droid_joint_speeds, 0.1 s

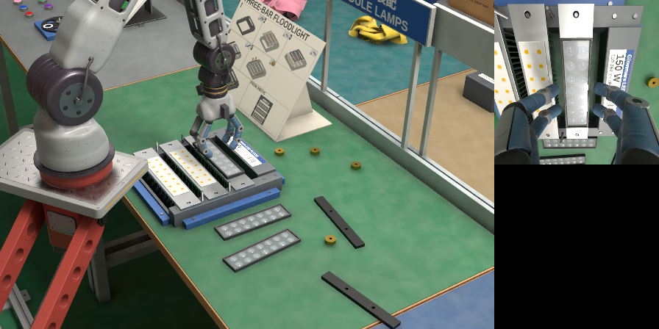R joints 31 32 137 -2 10 5, 559 -193 92, 0 -1 -100, 82 -57 1, 50, tips 18 -33 146, 18 33 146, -18 33 146, -18 -32 146. Torso joints 488. Base. Camera -891 -914 1128, 76 33 -56, 40 -91 0

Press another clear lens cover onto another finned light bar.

[0.00, -0.15, 0.01, 0.01, 0.13, -0.01, 0.58, 0.000, -0.013, 0.010, 0.000, 0.014, 0.010, 0.000, 0.000, 0.000, 0.000, -0.009, 0.011, 0.000, 0.000, 0.000, 0.00]
